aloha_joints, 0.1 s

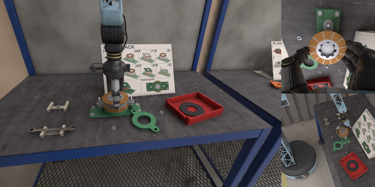R joints 39 67 10 96 -28 18 -3, 625 -339 87, 2 0 -100, 100 -9 2, 115, tips 0 -72 176, 30 61 178, 0 67 178, -30 59 178. Torso joints 891. Base. Camera -1 -283 447, 84 -24 -49, -25 -97 4
[0.674, 1.169, 0.169, 1.678, -0.487, 0.316, -0.059, 0.76, 0.000, -0.072, 0.176, 0.030, 0.061, 0.178, 0.000, 0.067, 0.178, -0.030, 0.059, 0.178, 0.891, 0.000, 0.000, 0.000]

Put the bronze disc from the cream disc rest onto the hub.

[0.674, 1.171, 0.169, 1.677, -0.486, 0.316, -0.060, 0.66, 0.000, -0.041, 0.176, 0.030, 0.045, 0.178, 0.000, 0.045, 0.178, -0.030, 0.047, 0.179, 0.891, 0.000, 0.000, 0.000]
